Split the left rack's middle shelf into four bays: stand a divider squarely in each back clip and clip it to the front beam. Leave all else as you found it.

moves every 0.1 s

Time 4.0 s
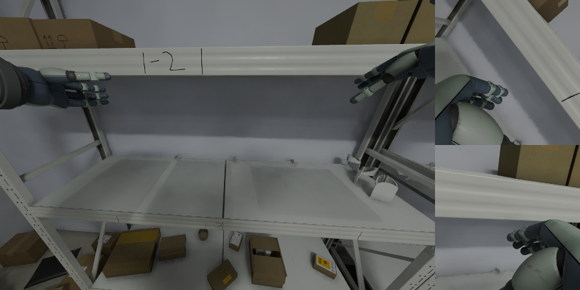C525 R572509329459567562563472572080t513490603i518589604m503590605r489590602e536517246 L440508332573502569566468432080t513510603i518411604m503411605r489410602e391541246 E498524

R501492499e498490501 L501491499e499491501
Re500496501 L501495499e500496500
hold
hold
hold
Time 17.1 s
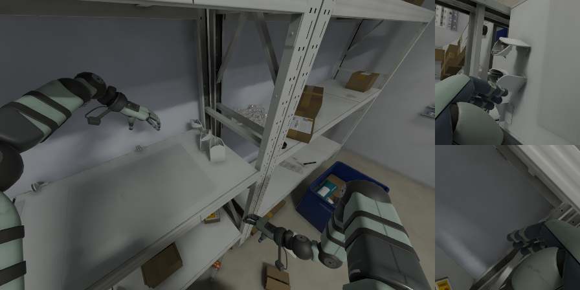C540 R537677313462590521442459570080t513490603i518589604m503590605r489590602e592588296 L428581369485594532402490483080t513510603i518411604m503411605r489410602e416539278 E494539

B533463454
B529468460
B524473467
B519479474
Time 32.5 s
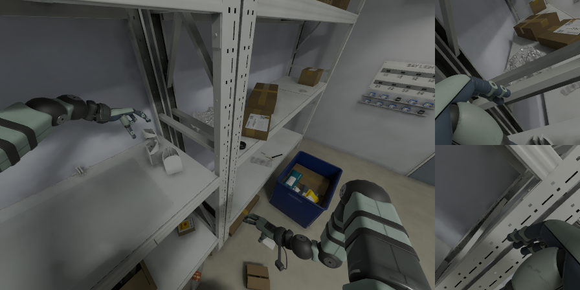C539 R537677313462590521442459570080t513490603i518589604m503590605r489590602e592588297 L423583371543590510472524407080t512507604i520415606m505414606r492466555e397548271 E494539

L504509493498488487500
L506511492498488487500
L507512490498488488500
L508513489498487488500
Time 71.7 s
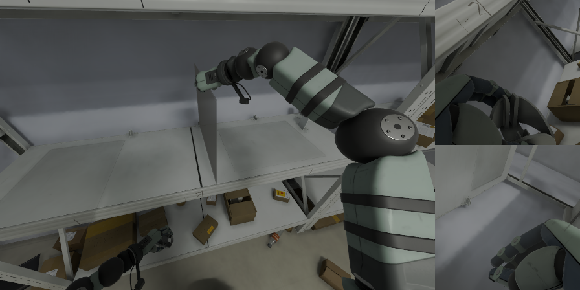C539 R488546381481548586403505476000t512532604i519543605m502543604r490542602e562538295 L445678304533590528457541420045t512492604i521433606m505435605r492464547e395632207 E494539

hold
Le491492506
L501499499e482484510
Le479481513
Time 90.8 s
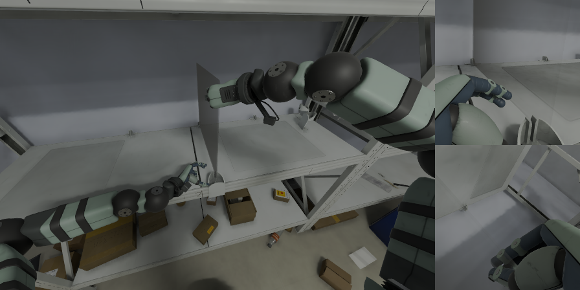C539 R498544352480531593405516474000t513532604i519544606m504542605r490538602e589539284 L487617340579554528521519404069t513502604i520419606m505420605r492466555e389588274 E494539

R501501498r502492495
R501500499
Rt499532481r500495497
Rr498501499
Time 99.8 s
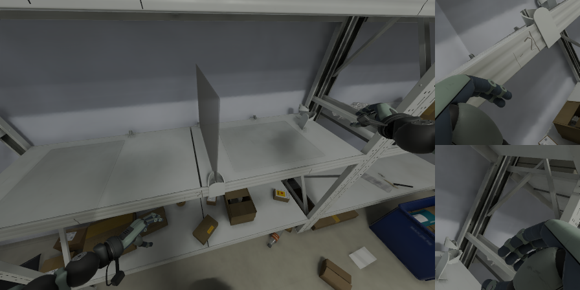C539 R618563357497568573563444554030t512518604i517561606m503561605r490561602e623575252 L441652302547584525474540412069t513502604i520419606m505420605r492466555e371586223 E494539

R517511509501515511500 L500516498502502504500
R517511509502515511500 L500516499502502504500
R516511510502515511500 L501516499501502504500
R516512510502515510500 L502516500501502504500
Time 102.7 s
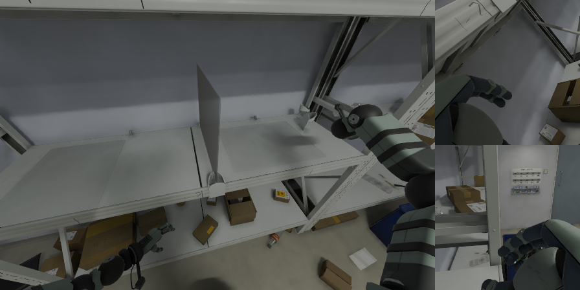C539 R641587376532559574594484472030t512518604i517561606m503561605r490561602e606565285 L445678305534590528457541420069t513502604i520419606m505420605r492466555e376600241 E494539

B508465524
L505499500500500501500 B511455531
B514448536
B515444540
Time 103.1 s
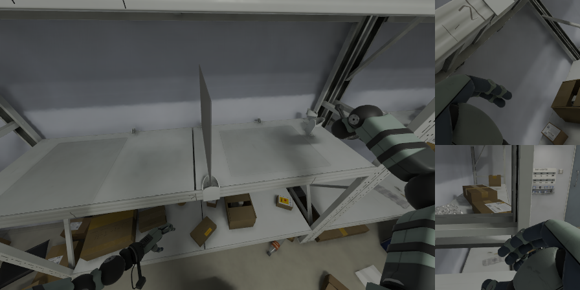C539 R641588377532560573595484472030t512518604i517561606m503561605r490561602e605565285 L445678305533590528457541420069t513502604i520419606m505420605r492466555e375600241 E494539

B516441542
B516442542
B515444539
B513450535
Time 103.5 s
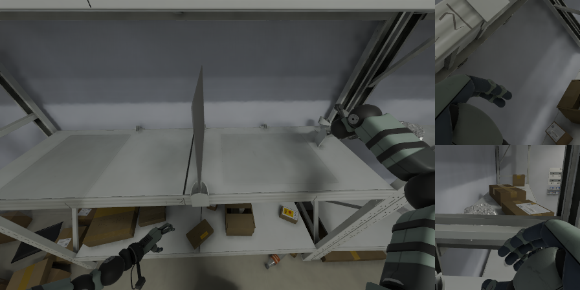C539 R640588377532560574595484472030t512518604i517561606m503561605r490561602e604565284 L445678304533590528457541420069t513502604i520419606m505420605r492466555e374600240 E494539

B511457530
B508467524
B505478516
B502491507
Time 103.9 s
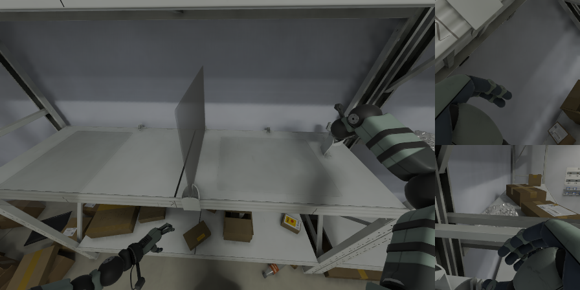C539 R639588376532560573595484472030t512518604i517561606m503561605r490561602e603565284 L444678304533590528457541419069t513502604i520419606m505420605r492466555e373600239 E494539

hold
hold
hold
hold
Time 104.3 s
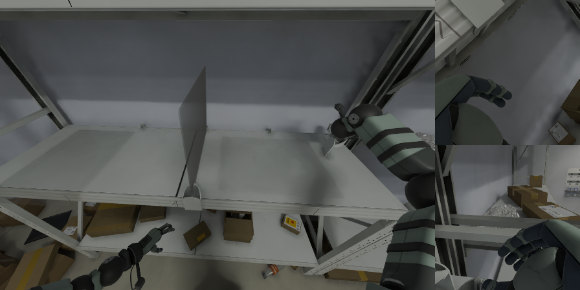C539 R640587376532559574595484472030t512518604i517561606m503561605r490561602e606565285 L445678304533590528457541420069t513502604i520419606m505420605r492466555e376600241 E494539

hold
hold
hold
hold
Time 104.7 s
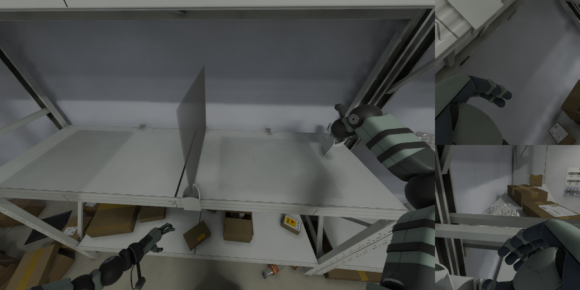C539 R640588376532560573595484472030t512518604i517561606m503561605r490561602e605565284 L445678304533590528457541420069t513502604i520419606m505420605r492466555e374600240 E494539

hold
hold
Rt500498501i500503501m500501501
Rt500491502i501511502m500507502r500494498
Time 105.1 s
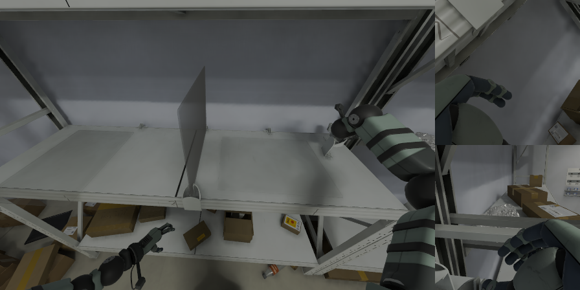C539 R640588376532560574595484472031t512518604i517561606m503561605r490561602e605565284 L445678304533590528457541420069t513502604i520419606m505420605r492466555e375600240 E494539

Rt500481501i502519501m501517502r501477483
Rt500476499i502520499m502524500r502472465
Rt500480497i502517497m502522498r502482459
Ri501510497r501494473
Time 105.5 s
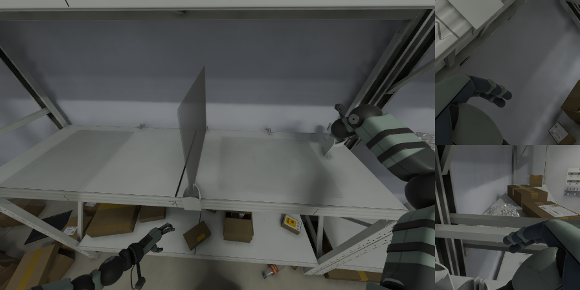C539 R640588376532560574595484472077t512495605i520584606m505584607r491533570e605565284 L445678304533590528457541420069t513502604i520419606m505420605r492466555e375600240 E494539

Rr500501487
Rr500500495
Rt500503501i500501500m500499500
R500498498t500504501m500499500
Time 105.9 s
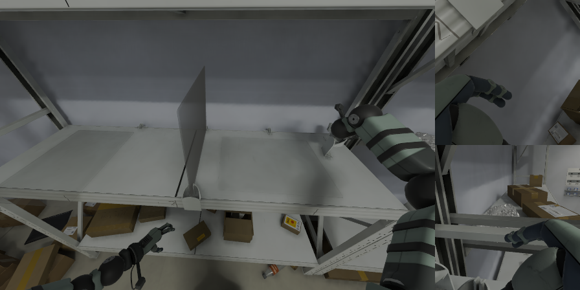C539 R640588376532560574595484472080t512490603i520586605m505590605r492533556e605565284 L445678304533590528457541420069t513502604i520419606m505420605r492466555e375600240 E494539

Rt500511503i500498501m500496501r500500499
R500510498t500501500i500499500m500497500
R499526498
R500532499
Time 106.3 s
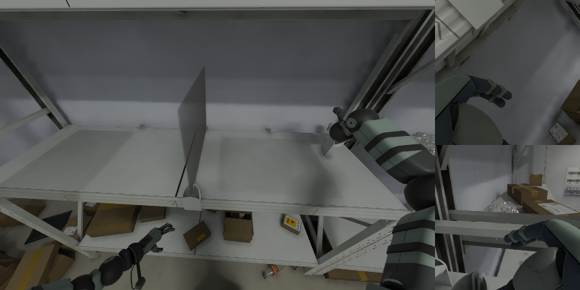C539 R640593376532560573595484472078t512495605i520585605m505586605r492533555e606567284 L445678304533590528457541420069t513502604i520419606m505420605r492466555e375600240 E494539

R500527499
R500516498
hold
R499499498
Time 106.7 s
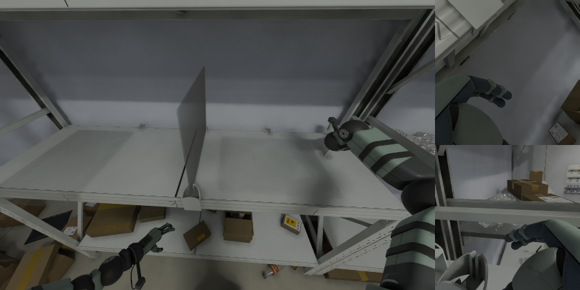C539 R640601376532560573594484472080t512493604i520586605m505586605r492533555e606570284 L445678304533590528457541420069t513502604i520419606m505420605r492466555e374600240 E494539

hold
hold
hold
R505507510
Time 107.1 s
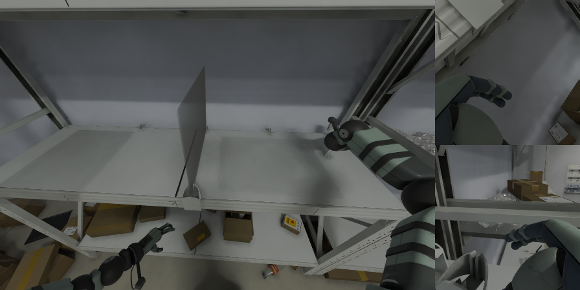C539 R641601377532560574595484472080t512493604i520586605m505586605r492533555e606570284 L445678304533590528457541420069t513502604i520419606m505420605r492466555e375600240 E494539

R510515521
R511518524
R509517521
R507513515
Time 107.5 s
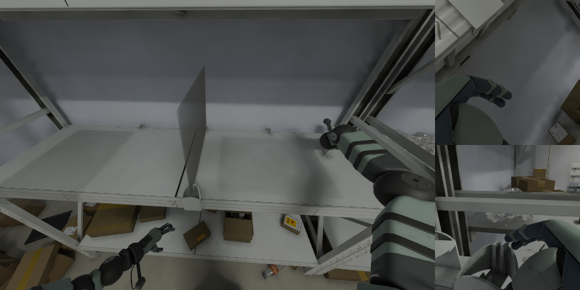C539 R645609387532560573595484472080t512493604i520586605m505586605r492533555e600573291 L445678304533590528457541420069t513502604i520419606m505420605r492466555e375600240 E494539

R505507510
R502502504
hold
hold
hold
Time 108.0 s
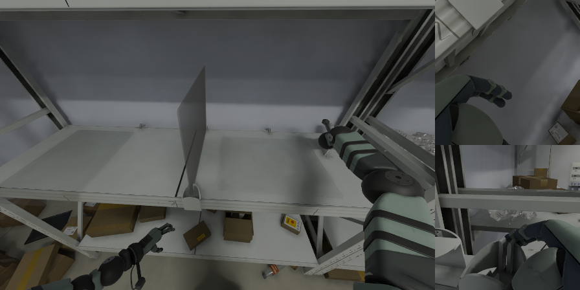C539 R646610389532560573595484472080t512493604i520586605m505586605r492533555e596575295 L445678304533590528457541420069t513502604i520419606m505420605r492466555e375600240 E494539

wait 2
R499499497
hold
R500499498500500501500
hold
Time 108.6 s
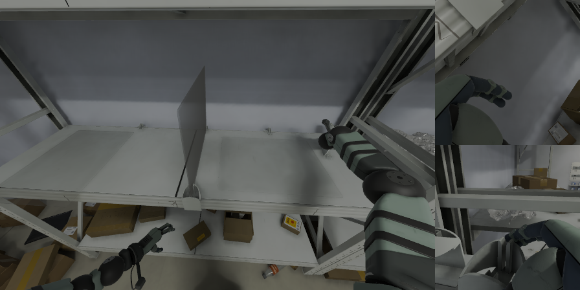C539 R646610389532560573595485472080t512493604i520586605m505586605r492533555e596575294 L445678304533590528457541420069t513502604i520419606m505420605r492466555e375600240 E494539

hold
Rt500505500i500496500m500496500
Rt500509500i500493500m500493500
Rt500511500i500490500m500490500
Rt500511500i500490500m500489500
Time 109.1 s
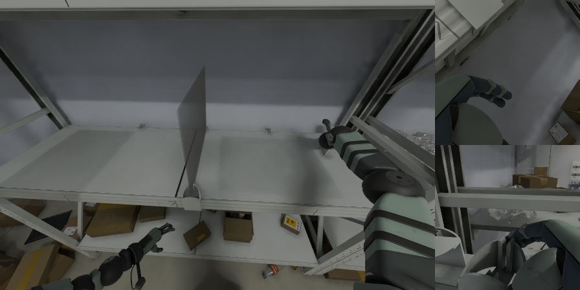C539 R646610389532560573595485472065t512501604i520578605m505579605r492533555e596575294 L445678304533590528457541420069t513502604i520419606m505420605r492466555e375600240 E494539

Rt500511500i500489500m500489500
Rt500512500i500489500m500489500
Rt500504500i501500500m500489500
Rt500499500i500501500m500489500
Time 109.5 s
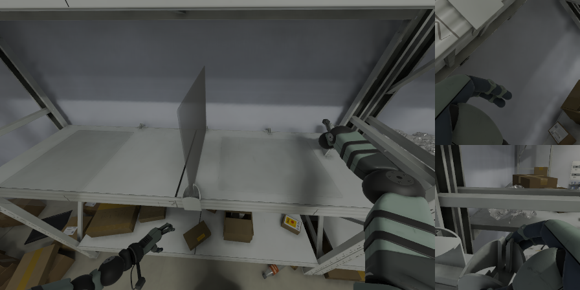C539 R646610389532560573595485472049t512508604i520571605m505568605r492533555e596575294 L445678304533590528457541420069t513502604i520419606m505420605r492466555e375600240 E494539

Rt501514499i499494500m500496499
Rt502529495i499487499m500491497r500500498
Rt503540489i499482497m500487494
Rt502537490m500484495r500500497
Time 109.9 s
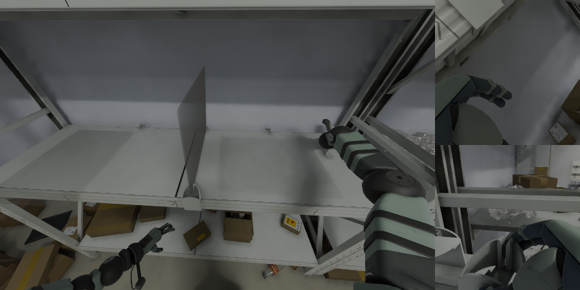C539 R646610389532560573595485472046t513510604i520570606m505567605r492534554e596575294 L445678304533590528457541420069t513502604i520419606m505420605r492466555e375600240 E494539

Rt502537489i498481496m499482494
Rr500500498
Ri498481497m499482495r500500498
hold
Rr500500498
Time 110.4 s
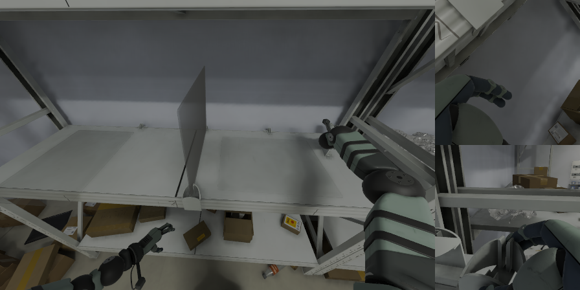C539 R646610389531560573595485472046t513510604i520570605m505567605r492534550e596574295 L445678304533590528457541420069t513502604i520419606m505420605r492466555e375600240 E494539

hold
Rr500501498 Lt500502500i500498500m500498500r500501504
Lt500505500i499494499m499495500r499498522
Lt500508499i498493499m498493500r498476543
Lt500507499i498494499m498493500r498452542
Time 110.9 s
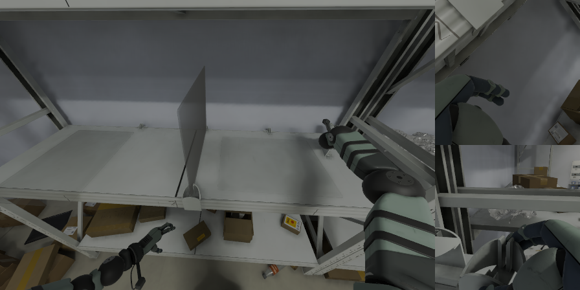C539 R646610389531560573595485472046t513510604i520570605m505567605r492535548e596574295 L445678304533590528457541420080t513508604i518412605m504414605r490458590e375600240 E494539

Rr500501499 Lm499495500r499451524
Lr500464505
Lr500485498
Lr500492499
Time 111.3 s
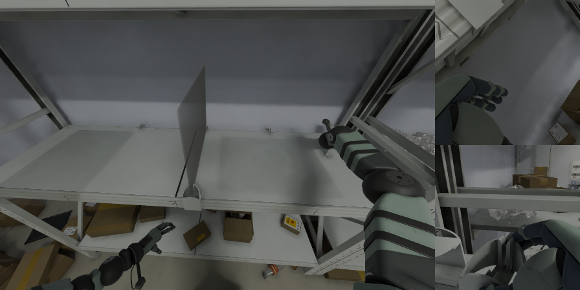C539 R646610389531560573595485472046t513510604i520570605m505567605r491535547e596574295 L445678304533590528457541420080t512511603i518411604m504410605r490413603e375600240 E494539

R500495498
R500486498
R499479498
R499478498
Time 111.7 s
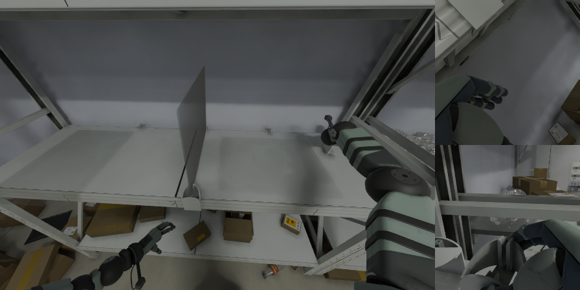C539 R646604389532560573595485472045t512510604i520570605m505567605r491535547e596572294 L445678304533590528457541420080t512511603i518411604m504410605r490410603e375600240 E494539

R499483499
R499492499
hold
hold
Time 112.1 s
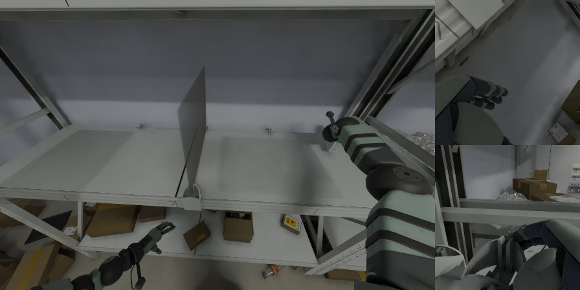C539 R646602389532560573595485472045t512510604i520570605m505567605r491535547e596570294 L445678304533590528457541420080t512511603i518411604m504410605r490410603e375600240 E494539

R500499498 B499500500
B493501500
B481503500
B467506500
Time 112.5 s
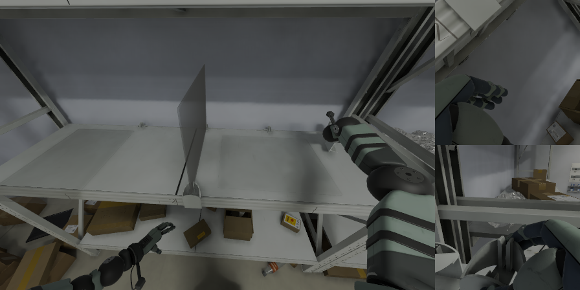C540 R646602388532561573595485472045t512510604i520570605m505567605r491535547e596570293 L445678303533590528457540419080t512511603i518411604m504410605r490410603e374599239 E494539

B455508499
B446509499
B440509500
B439510500
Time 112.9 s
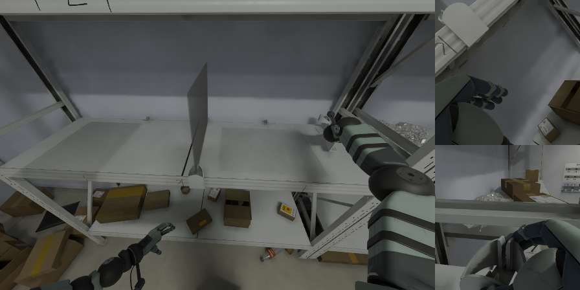C539 R646601388532560574595485472045t511510604i520570605m505567605r491535547e597570297 L445678304533590528457541420080t512511603i518411604m504410605r490410603e375600244 E494539

B441510500
B447509499
B455507500
B466505500
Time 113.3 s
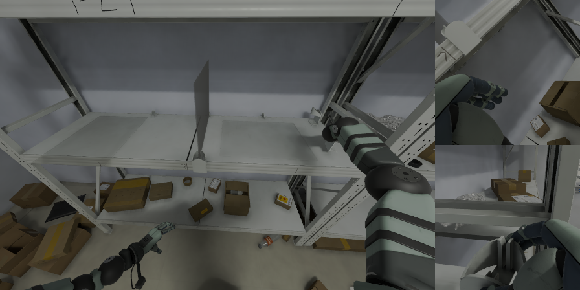C539 R646601390532560574595485472045t511510604i520570605m505567605r491535547e596571298 L445678305533590528457541420080t512511603i518411604m504410605r490410603e375600244 E494539

B478503500
hold
hold
hold
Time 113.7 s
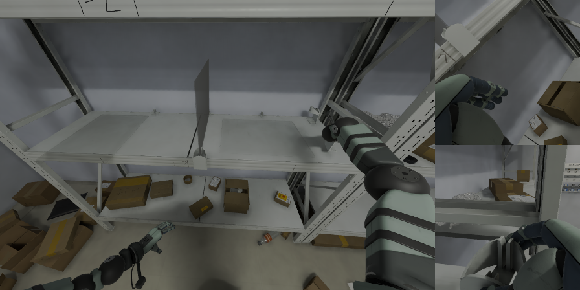C539 R646602389532560573595485472045t511510604i520570605m505567605r491535547e595571295 L445678305533590528457541420080t512511603i518411604m504410605r490410603e375600241 E494539

Rt505536489r500501499
hold
hold
hold
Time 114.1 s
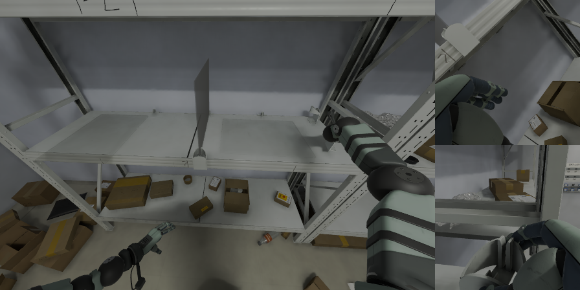C539 R646601389532560574595485472046t513510604i520570605m505567605r491536546e596570294 L445678304533590528457541420080t512511603i518411604m504410605r490410603e375600241 E494539

hold
hold
hold
R492493492500495498500 L500500500502500498500t500493502i500502501m500502500r500502500
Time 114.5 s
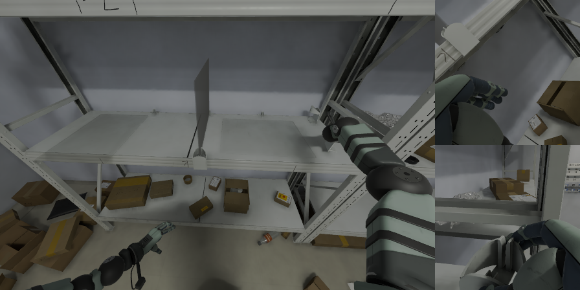C539 R645601389531560574595484473046t513510604i520570605m505567605r491536546e596570294 L445678304533590528457541420080t512511603i518411604m504410605r490410603e375600240 E494539

R484487484499490496500 L500500500504501496500t500490501i500505501m500506500r500506500
R478485479498487494500 L500500501505502495500t500488501i500508501m500509500r500509500
R474486478498484494500 L500501502506501495500t500488500i500510500m500510500r500510499
R472488479498483494500 L500502504506501494500t500489500i500510500m500511500r500510499
